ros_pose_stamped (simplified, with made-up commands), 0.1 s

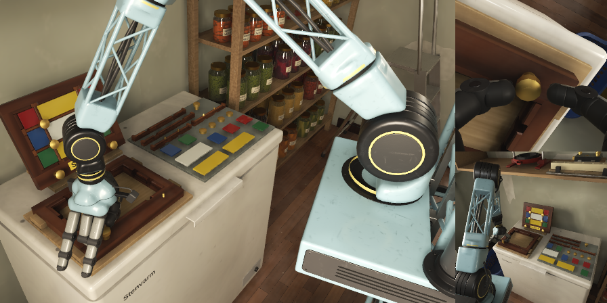R 644 180 916, -1 0 -100, -12 99 0, 31, tips 0 -28 158, 30 125 157, 0 26 160, -30 125 157. Base. Camera 141 690 1649, 28 -76 -58, -93 -37 4
pose: {position: {x: 0.6445, y: 0.1797, z: 0.9159}, orientation: {x: 0.059, y: -0.998, z: -0.002, w: 0.003}}
gripper: {position: 0.0313}
thumb: {thumb_x: 0.0000, thumb_y: -0.0284, thumb_z: 0.1578}
index: {index_x: 0.0303, index_y: 0.1249, index_z: 0.1568}
middle: {middle_x: 0.0000, middle_y: 0.0262, middle_z: 0.1597}
ring: {ring_x: -0.0303, ring_y: 0.1248, ring_z: 0.1570}
base: {forward: 0.0000, left: 0.0000, turn_left: 0.000}

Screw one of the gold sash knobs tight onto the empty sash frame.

pose: {position: {x: 0.6443, y: 0.1788, z: 0.9158}, orientation: {x: 0.299, y: -0.954, z: -0.001, w: 0.003}}
gripper: {position: 0.0312}
thumb: {thumb_x: 0.0000, thumb_y: -0.0282, thumb_z: 0.1578}
index: {index_x: 0.0303, index_y: 0.1249, index_z: 0.1570}
middle: {middle_x: 0.0000, middle_y: 0.0267, middle_z: 0.1597}
ring: {ring_x: -0.0303, ring_y: 0.1240, ring_z: 0.1572}
